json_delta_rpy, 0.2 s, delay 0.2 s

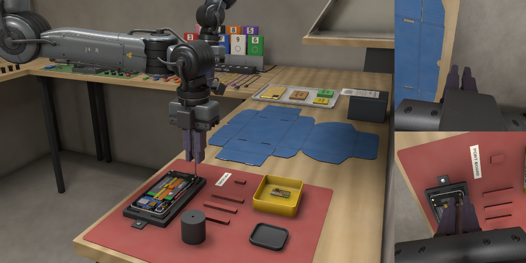R 413 -111 75, 0 -1 -100, 100 -2 0, 12. L 269 248 126, 0 -17 -99, -100 -1 0, 10. Base. Camera 754 -761 426, -42 83 -37, 89 45 -2

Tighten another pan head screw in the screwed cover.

{"right": {"position": {"x": -0.2, "y": 0.2, "z": -0.3}, "rotation": {"roll": -0.1, "pitch": 0.0, "yaw": 23.9}, "grip": 0.00}, "left": {"grip": 0.11}}
